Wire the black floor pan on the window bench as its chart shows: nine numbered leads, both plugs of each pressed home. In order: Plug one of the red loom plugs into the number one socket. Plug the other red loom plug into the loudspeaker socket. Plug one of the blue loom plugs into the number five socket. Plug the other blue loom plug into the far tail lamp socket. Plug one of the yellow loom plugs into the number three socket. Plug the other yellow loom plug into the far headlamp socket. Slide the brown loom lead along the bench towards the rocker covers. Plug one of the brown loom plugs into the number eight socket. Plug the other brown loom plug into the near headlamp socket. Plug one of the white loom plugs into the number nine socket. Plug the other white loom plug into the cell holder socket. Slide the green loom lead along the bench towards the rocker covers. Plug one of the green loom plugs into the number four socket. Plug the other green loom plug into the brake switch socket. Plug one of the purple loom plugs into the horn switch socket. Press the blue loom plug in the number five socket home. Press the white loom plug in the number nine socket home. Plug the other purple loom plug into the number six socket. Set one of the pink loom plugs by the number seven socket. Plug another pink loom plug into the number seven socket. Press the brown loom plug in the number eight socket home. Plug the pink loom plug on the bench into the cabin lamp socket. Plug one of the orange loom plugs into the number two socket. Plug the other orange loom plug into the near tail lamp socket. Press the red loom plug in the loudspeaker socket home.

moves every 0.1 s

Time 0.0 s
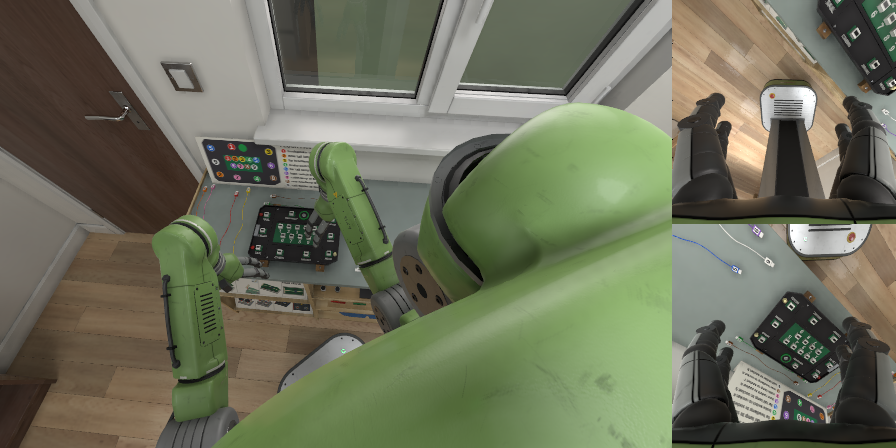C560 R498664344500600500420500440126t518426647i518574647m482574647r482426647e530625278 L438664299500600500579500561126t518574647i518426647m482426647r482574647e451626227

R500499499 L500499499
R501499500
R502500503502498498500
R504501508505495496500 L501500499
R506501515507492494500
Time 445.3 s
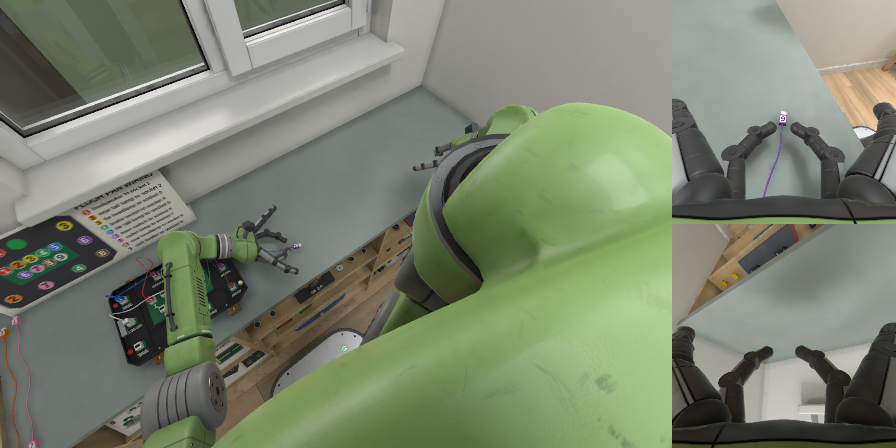C560 R579645387493587549401500486126t518402631i518604628m482521646r482478647e545617295 L465669333581550532537499407126t518598631i518396628m482484647r482516647e442625242

hold
L502502500501502501500
L505505502501503501500
L509508503500505500500
L511510503500506500500
L509511503501505500500
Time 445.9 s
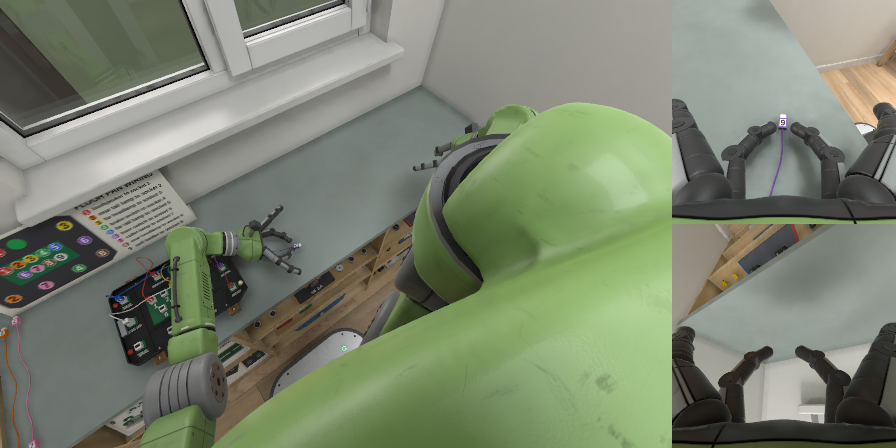C560 R579645387493587549401500486126t518402631i518604628m482521646r482478647e545617295 L468672334582550526531500405126t518598631i518396628m482484647r482516647e442625246

L506510501501503500500
L503507500
L501503499
L500501499
hold
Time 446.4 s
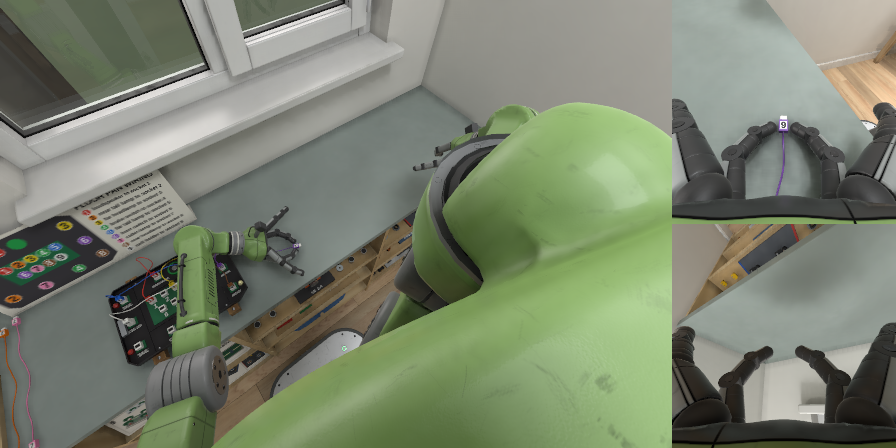C560 R579645387493587549401500486126t518402631i518604628m482521646r482478647e545617295 L470675335583550525528501404126t518598631i518396628m482484647r482516647e442625248

hold
Lm500508500
Lm500515495r500486496
Lm500515494r500484494
Lm500516492
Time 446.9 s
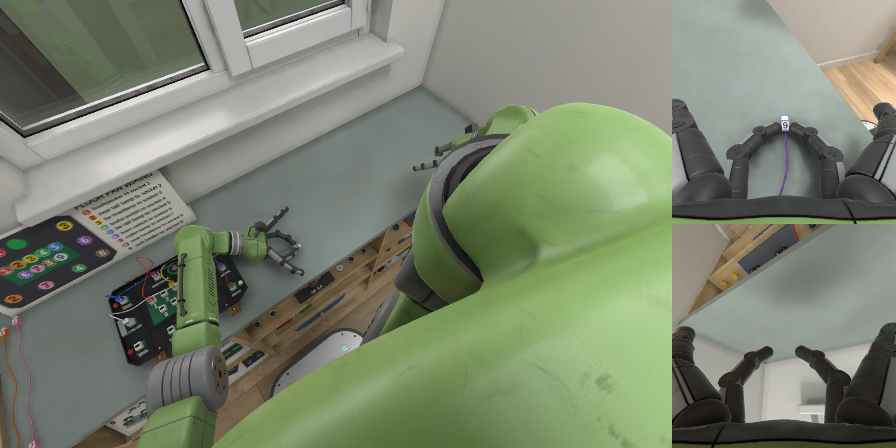C560 R579645387493587549401500486126t518402631i518604628m482521646r482478647e545617295 L470675335583550525528501404126t518598631i518396628m482490645r482514646e442625248

Lm500516492r500487495
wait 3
L500501498
hold
hold
L500498498
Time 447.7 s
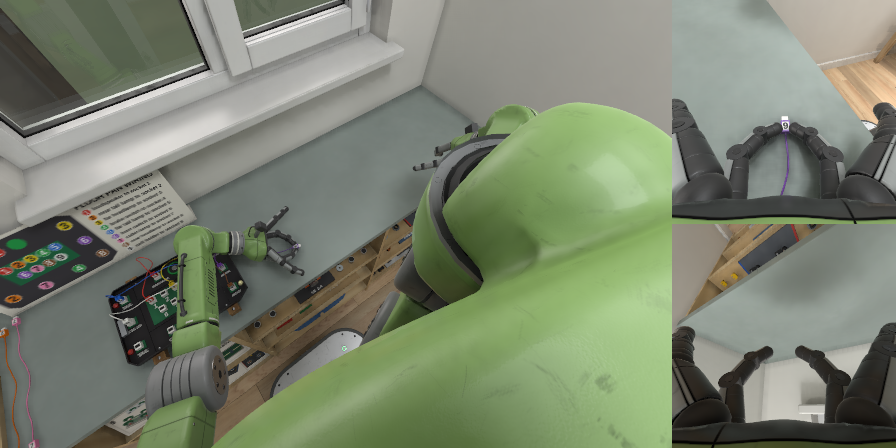C560 R579645387493587549401500486126t518402631i518604628m482521646r482478647e545617295 L470675335583550525528501404126t518598631i518396628m482491645r482514646e442625248

L500493498
L498483499501500501500
L496473499502501503500
L492462497505503505500
L488452497507504507500
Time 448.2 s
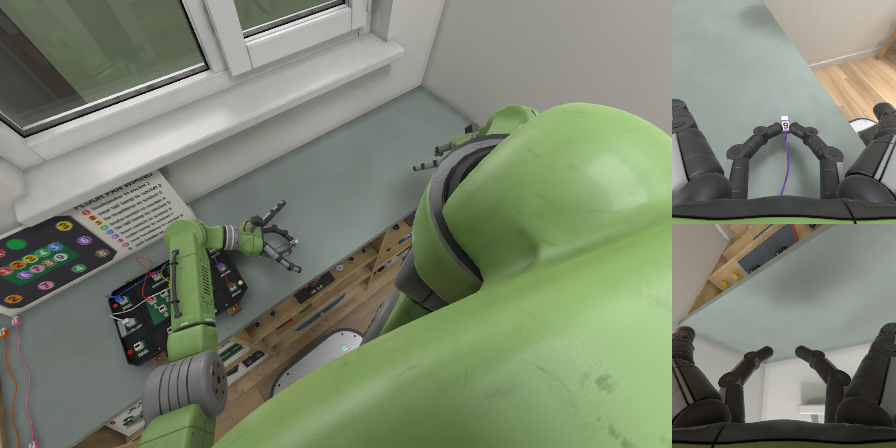C560 R579645387493587549401500486126t518402631i518604628m482521646r482478647e545617295 L468665334581553525527505404126t518598631i518396628m482491645r482514646e442623246

L483445496509505509500
L481440496510506510500
L479440495511507511500
L476443494512507513500
L473450492513508515500
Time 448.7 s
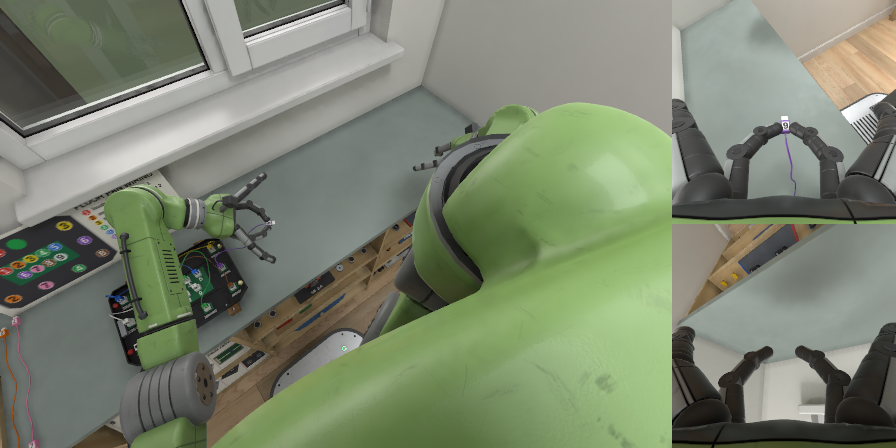C560 R579645387493587549401500486126t518402631i518604628m482521646r482478647e545617295 L456633332571564529513529405126t518598631i518396628m482491645r482514646e440612245

L470457490513509517500
L467468488513510519500
L465477487513511521500
L463486484513511522500
L462492482512511523500
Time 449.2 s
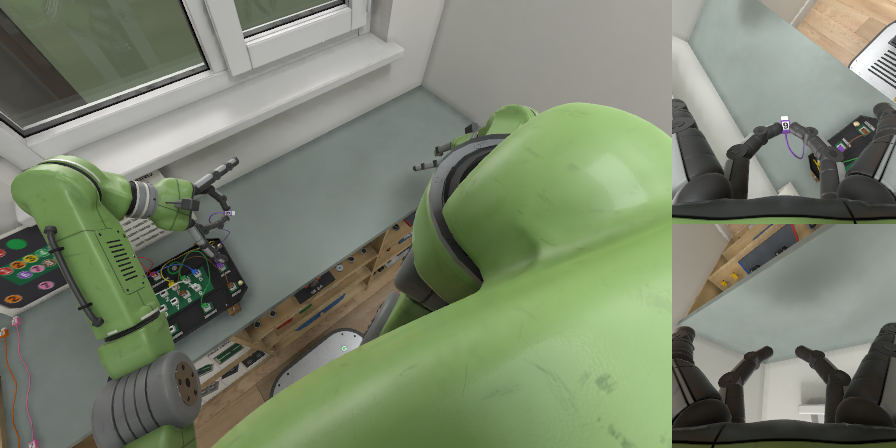C560 R579645387493587549401500486126t518402631i518604628m482521646r482478647e545617295 L440621327553577535486549414126t518598631i518396628m482492645r482514646e438607243

L462498479510510524500
L461501477509510525500
L461504474508510525500
L462507472506510525500e505509482
L462512468504510526500
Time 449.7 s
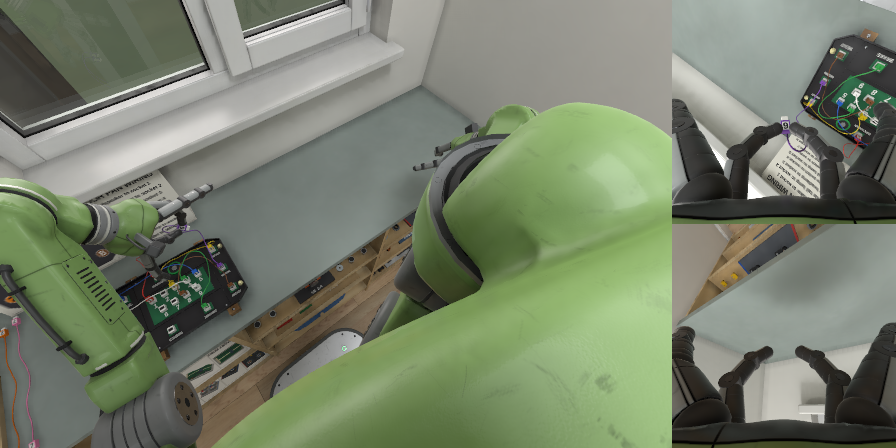C560 R579645387493587549401500486126t518402631i518604628m482521646r482478647e545617295 L420622315524588541450548427126t518598631i518396628m482492645r482514646e439611236

L463516465502510526500e512514475
L466524463500509526500
L468532461499507525500
L472540460498506523500
L475544461497506521500
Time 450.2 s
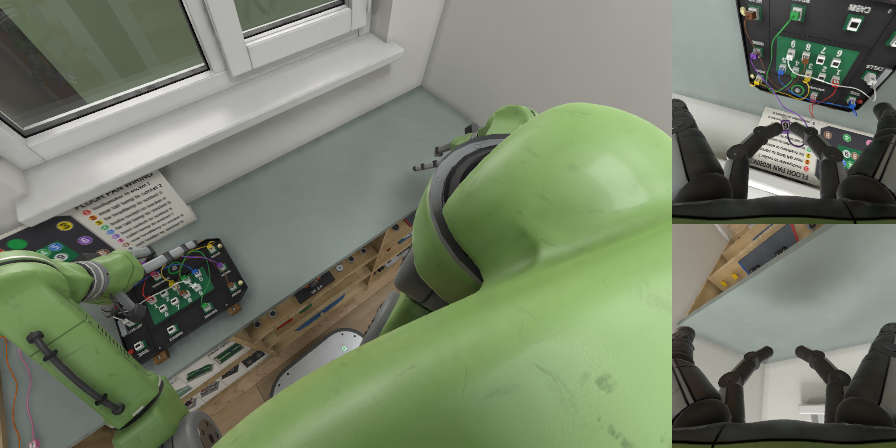C560 R579645387493587549401500486126t518402631i518604628m482521646r482478647e545617295 L402636297490591541425521437126t518598631i518396628m482492645r482514646e447626223

L481541466496505518500e525526467
L485536473497503515500
L491526481498502510500
L495516489499501506500
L497508494499500503500
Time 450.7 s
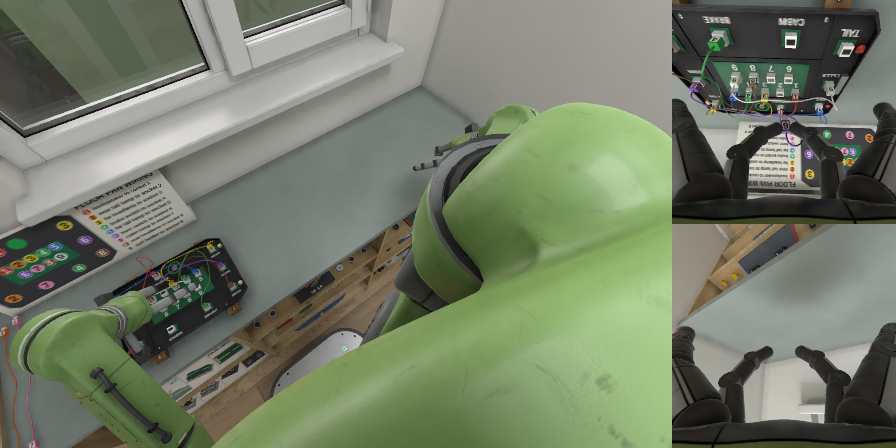C560 R579645387493587549401500486126t518402631i518604628m482521646r482478647e545617296 L395651285473588539419501441126t518598631i518396628m482492645r482514646e457634211

hold
hold
hold
hold
L500503499498499501500
L501507500496498503500
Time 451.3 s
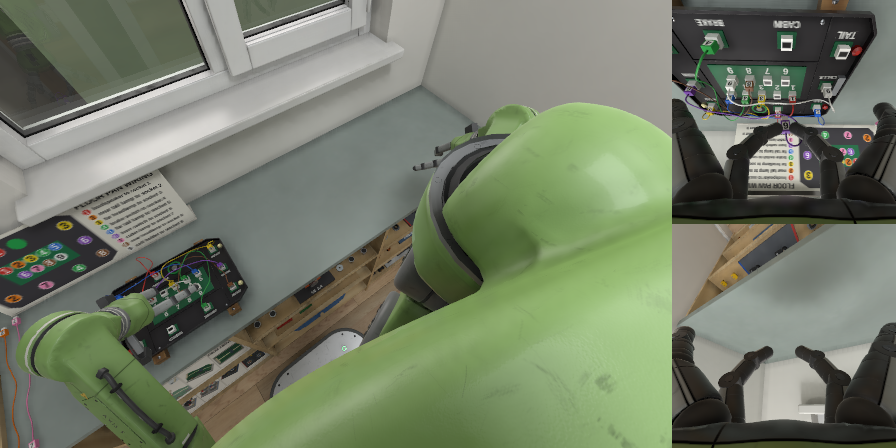C560 R579645387493587549401500486126t518402631i518604628m482521646r482478647e545617295 L395652284471588537420499441126t518598631i518396628m482492645r482514646e457635211

L501513500494497505500
L501517500494497505500
L501520500495498504500
L501522499
L500522499499499501500
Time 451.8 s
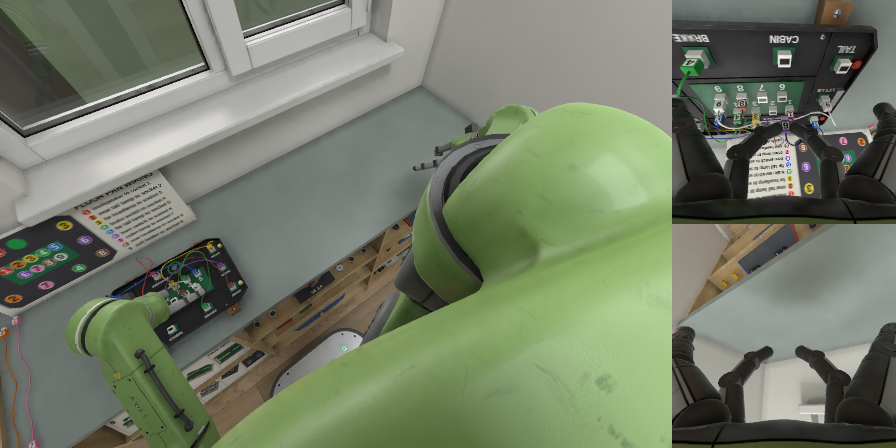C560 R579645387493587549401500486126t518402631i518604628m482521646r482478647e545617295 L395662284464589528422488438126t518598631i518396628m482492645r482514646e457636209

L500519499
L500512499
L500507498
L500503499
hold
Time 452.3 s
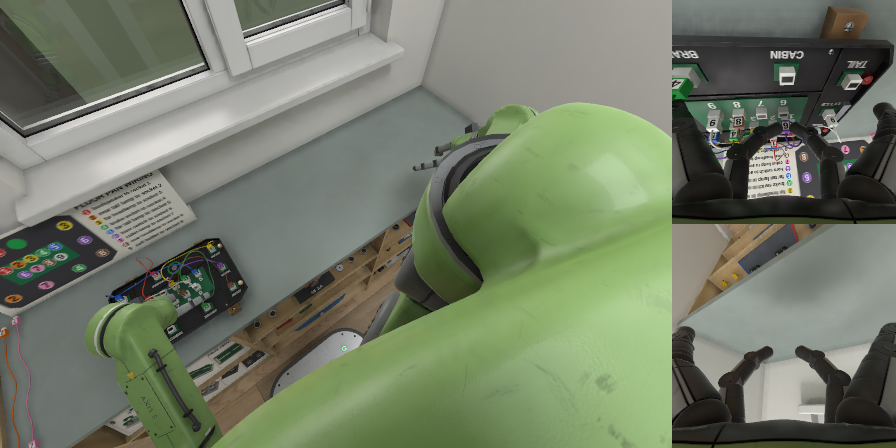C560 R579645387493587549401500486126t518402631i518604628m482521646r482478647e545617295 L395668284463589527423488438126t518598631i518396628m482492645r482514646e459637207

hold
hold
hold
L500501499501499500500
L500502499502498499500
L500503499502498499500
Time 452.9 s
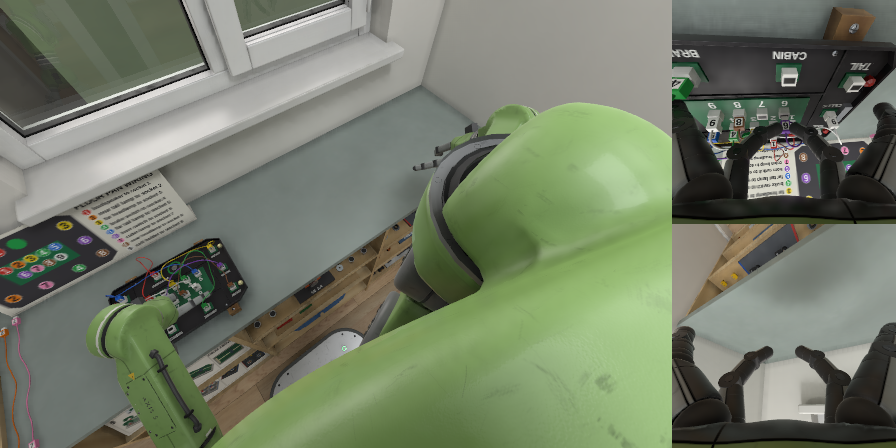C560 R579645387493587549401500486126t518402631i518604628m482521646r482478647e545617295 L395668285464589528424489436126t518598631i518396628m482492645r482514646e459637206

L500504499
L500505499
L500504499
L500503499
L500503499500500500500
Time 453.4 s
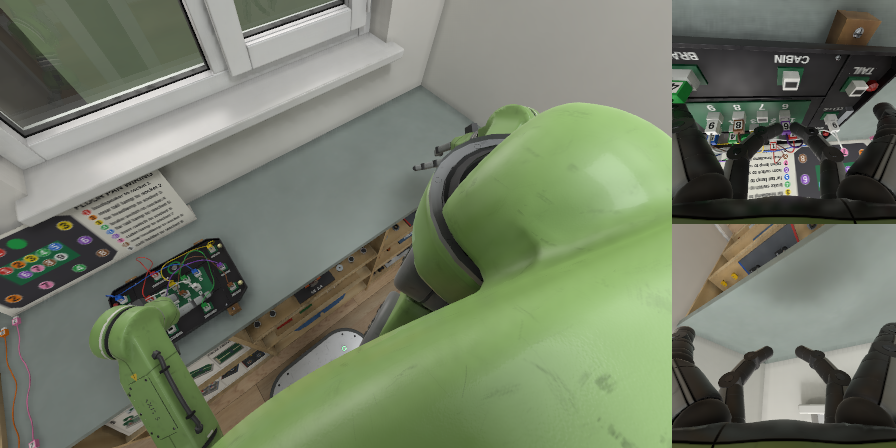C560 R579645387493587549401500486126t518402631i518604628m482521646r482478647e545617296 L395669285463588529424489436126t518598631i518396628m482492644r482515646e459637206

hold
hold
hold
L500504500
L500505500
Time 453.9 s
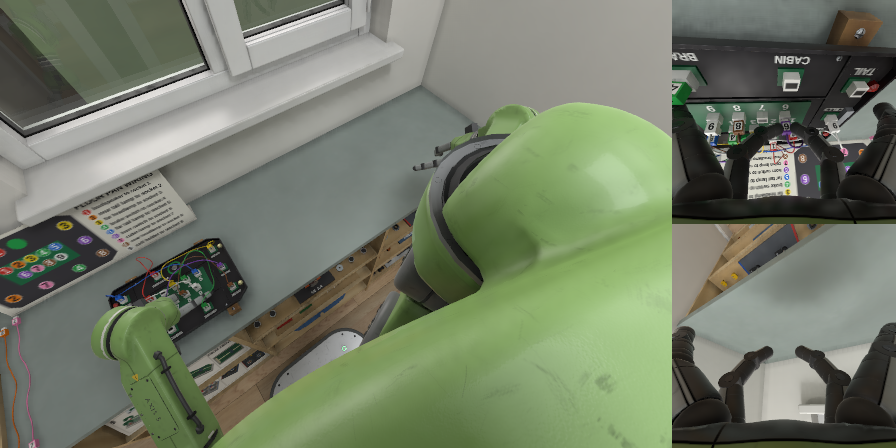C560 R579645387493587549401500486126t518402631i518604628m482521646r482478647e545617296 L395670285463588529424489435126t518598631i518396628m482493644r482515647e459637206

L500505499
hold
L499504499
hold
hold
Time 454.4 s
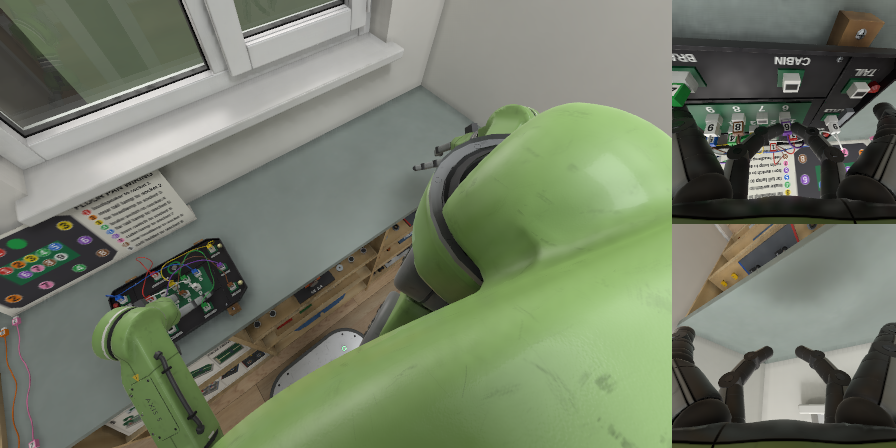C560 R579645387493587549401500486126t518402631i518604628m482521646r482478647e545617296 L395670285463588529424489435126t518598631i518396628m482493643r482516647e459638206

L500503499
L500502499500500500500
L500501499
hold
hold
Lm500495501r500506500
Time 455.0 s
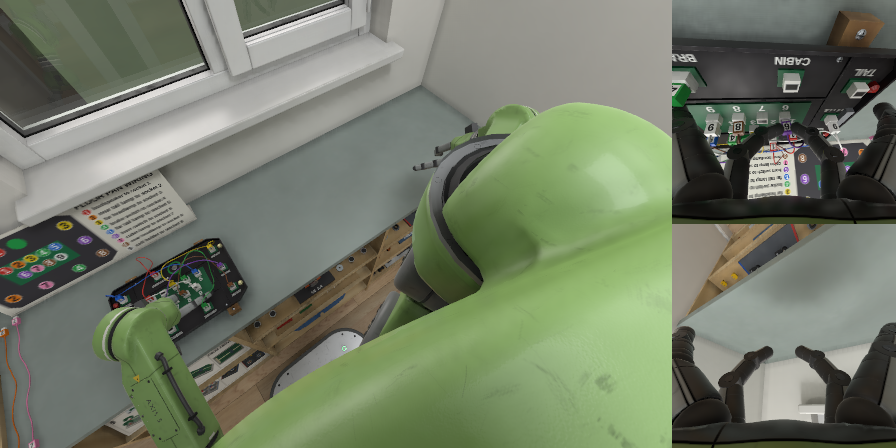C560 R579645387493587549401500486126t518402631i518604628m482521646r482478647e545617296 L395670285462588529425489435126t518598631i518396628m482493643r482516647e460637205

Lm500492502r500510500
Lm500489503r500509499
Lm500493503r500507500
Lm500501501r500500501
Lm500505500r500497500
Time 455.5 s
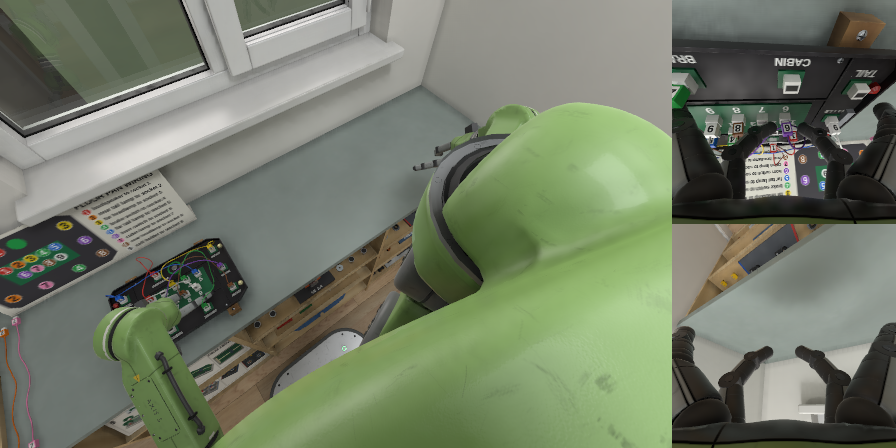C560 R579645387493587549401500486126t518402631i518604628m482521646r482478647e545617295 L395671285463588529424489435126t518598631i518396628m482484647r482525647e460637205

Lm500506500r500496500
hold
hold
hold
L500498499
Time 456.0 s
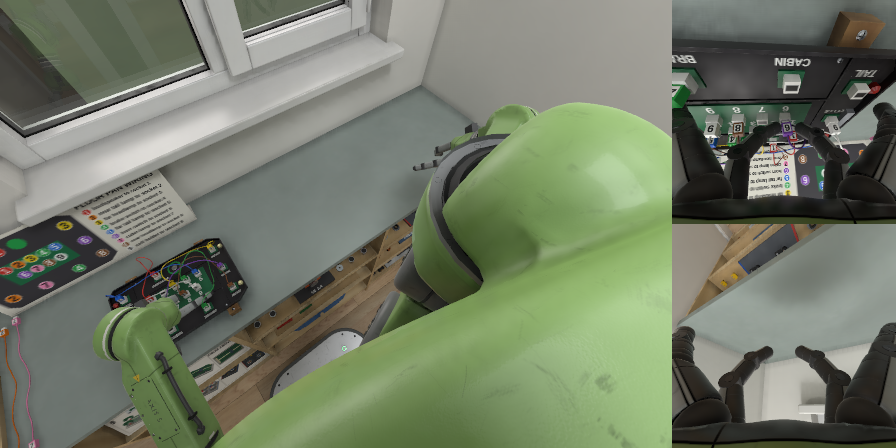C560 R579645387493587549401500486126t518402631i518604628m482521646r482478647e545617295 L395670285463588529424489435126t518598631i518396628m482490647r482522647e460637205

L500495500
L499492500501501499500
L498491500502502498500
L498493499504504495500
L498496498505506493500
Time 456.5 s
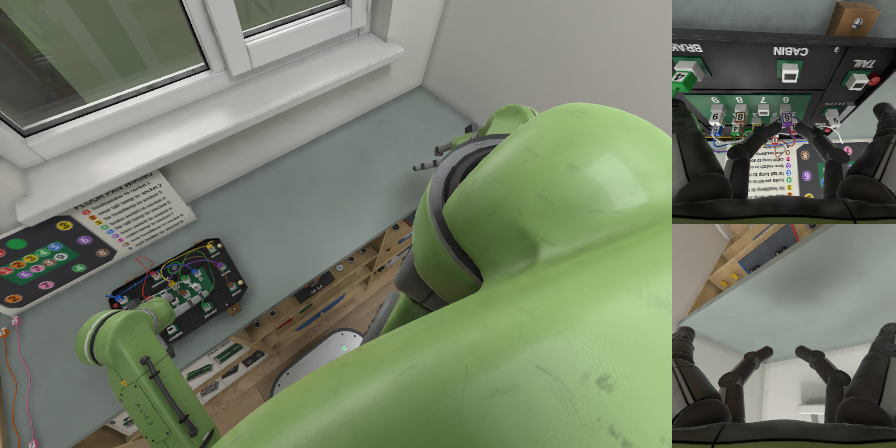C560 R579645387493587549401500486126t518402631i518604628m482521646r482478647e545617295 L395667285468589534421495438126t518598631i518396628m482490647r482522647e460637206

L498498498504505494500
hold
hold
hold
Lm500504499r500490500
hold
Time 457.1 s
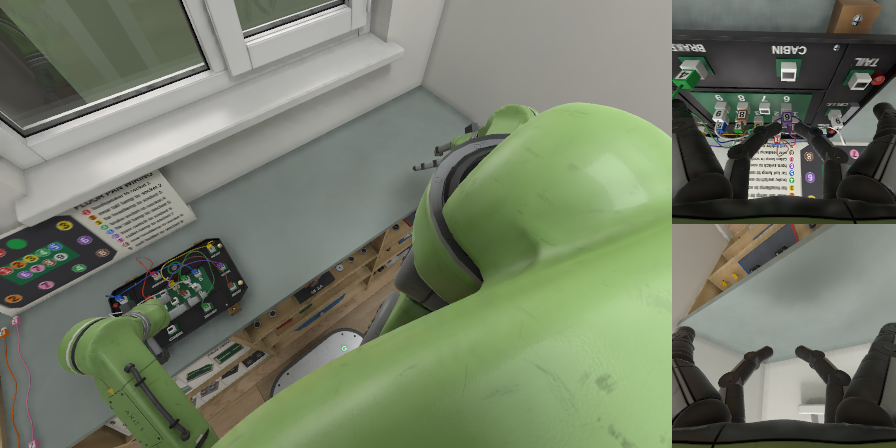C560 R579645387493587549401500486126t518402631i518604628m482521646r482478647e545617295 L395667285473589537419500441126t518598631i518396628m482492646r482518647e460637207

Lr500490500
Lr500490498
Lr500488497
Lr500488497
Lr500488496
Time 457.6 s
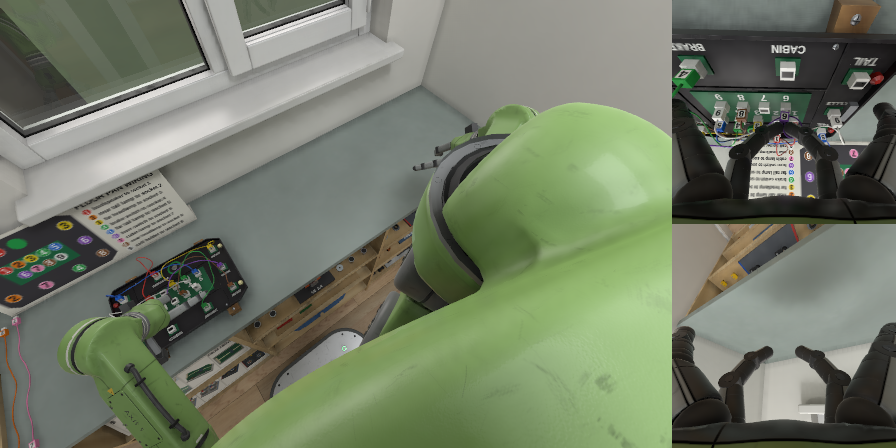C560 R579645387493587549401500486126t518402631i518604628m482521646r482478647e545617296 L394667285472589537419500441126t518598631i518396628m482492646r482507646e460637207

Lm500502499r500487496
Lm500505497r500487495
Lm500508496
Lm500512494r500489494
Lm500516492r500492495
